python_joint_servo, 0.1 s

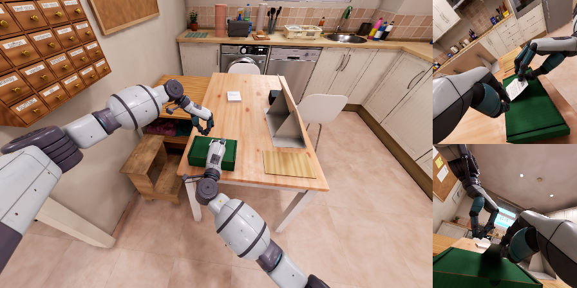R joints 41 10 -52 101 -70 -63 92, 738 74 871, 86 0 -51, 49 -27 83, 0, tips 22 49 153, 30 64 154, 6 65 153. L joints 89 39 -68 74 104 -65 -58, 815 150 888, 0 -7 -100, -14 99 -7, 0, tips 21 -52 153, 30 -67 155, 6 -63 154. Torso joints 466. Base. Head 7 45. Camera 204 10 1427, 70 9 -71, 12 -99 0
right.servo_j([0.722, 0.175, -0.907, 1.755, -1.216, -1.101, 1.603])
right.gripper.move(0.000)
right.move_thumb(0.022, 0.049, 0.153)
right.move_index(0.030, 0.064, 0.154)
right.move_middle(0.006, 0.065, 0.153)
left.servo_j([1.558, 0.678, -1.184, 1.298, 1.811, -1.141, -1.009])
left.gripper.move(0.000)
left.move_thumb(0.021, -0.052, 0.153)
left.move_index(0.030, -0.067, 0.155)
left.move_middle(0.006, -0.063, 0.154)
torso.move(0.466)
base.move(0.000, 0.000, 0.000)
head.move(0.125, 0.790)

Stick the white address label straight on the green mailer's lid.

right.servo_j([0.717, 0.175, -0.909, 1.752, -1.223, -1.100, 1.610])
right.move_thumb(0.022, 0.057, 0.150)
right.move_index(0.030, 0.058, 0.152)
right.move_middle(0.006, 0.062, 0.152)
left.servo_j([1.550, 0.664, -1.185, 1.300, 1.798, -1.127, -0.999])
left.move_thumb(0.021, -0.055, 0.152)
left.move_index(0.030, -0.064, 0.154)
left.move_middle(0.006, -0.062, 0.153)
